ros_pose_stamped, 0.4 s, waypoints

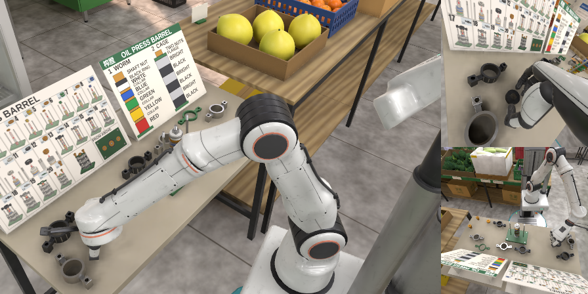R 607 167 5, 12 7 -99, 53 -85 0, 31, tips 23 30 158, 23 103 159, 9 62 105, -14 57 94, -30 55 85. Base. Camera 73 635 959, 27 -69 -67, -91 -41 6
pose: {position: {x: 0.6071, y: 0.1671, z: 0.0048}, orientation: {x: -0.959, y: -0.275, z: -0.067, w: 0.019}}
gripper: {position: 0.0307}
thumb: {thumb_x: 0.0226, thumb_y: 0.0304, thumb_z: 0.1577}
index: {index_x: 0.0226, index_y: 0.1029, index_z: 0.1591}
middle: {middle_x: 0.0090, middle_y: 0.0620, middle_z: 0.1054}
ring: {ring_x: -0.0138, ring_y: 0.0574, ring_z: 0.0941}
little: {little_x: -0.0305, little_y: 0.0553, little_z: 0.0845}
base: {forward: 0.0000, left: 0.0000, turn_left: 0.000}

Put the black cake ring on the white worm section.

pose: {position: {x: 0.6076, y: 0.1671, z: -0.0017}, orientation: {x: -0.960, y: -0.271, z: -0.067, w: 0.019}}
gripper: {position: 0.0288}
thumb: {thumb_x: 0.0229, thumb_y: 0.0331, thumb_z: 0.1559}
index: {index_x: 0.0231, index_y: 0.1003, index_z: 0.1576}
middle: {middle_x: 0.0090, middle_y: 0.0620, middle_z: 0.1055}
ring: {ring_x: -0.0139, ring_y: 0.0575, ring_z: 0.0936}
little: {little_x: -0.0301, little_y: 0.0558, little_z: 0.0844}
base: {forward: 0.0001, left: 0.0000, turn_left: 0.000}
